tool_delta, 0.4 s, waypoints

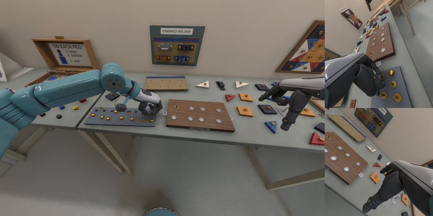R 342 246 229, 0 100 0, 9 0 100, 72, tips 15 -12 123, 16 105 124, 6 44 75. L -45 365 319, 0 100 0, -93 0 -36, 0, tips 18 -37 106, 19 -52 107, 7 -44 71. Base. Head 5 46. Camera 379, 0 72 70, 100 0 0

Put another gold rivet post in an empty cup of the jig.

R500500500500500500499t500500500i500500500m500500500 L504495491500500499501t500498499i500502499m500500496 B500500500 E498501
